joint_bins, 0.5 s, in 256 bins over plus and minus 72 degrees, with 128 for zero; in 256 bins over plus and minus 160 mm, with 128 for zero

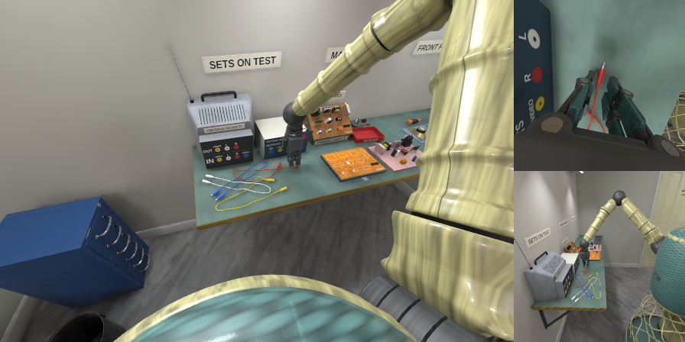R joints 142 29 5 111 -54 -42 134, 672 -401 51, -3 -12 -99, -97 24 0, 21. Torso joints 543. Camera 127 -30 614, 67 -24 -70, -34 -94 0

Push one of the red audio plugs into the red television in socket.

129 131 129 128 129 129 126 99 128
